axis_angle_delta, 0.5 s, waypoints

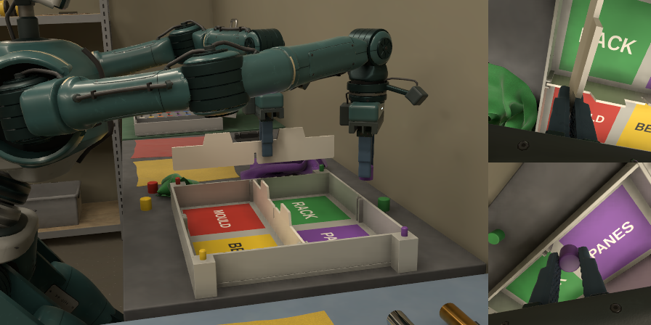R 599 -252 125, 0 1 -100, -50 -87 -1, 23. L 466 -61 126, 0 1 -100, -1 -100 -1, 3. Base. Camera 202 -1180 401, 18 95 -25, 98 -20 -4

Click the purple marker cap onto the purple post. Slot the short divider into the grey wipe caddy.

right position: 0.0 0.0 0.0; gripper: 0.0
left position: 0.0 0.0 0.0; gripper: 0.0
base: -0.1 -7.4 0.0
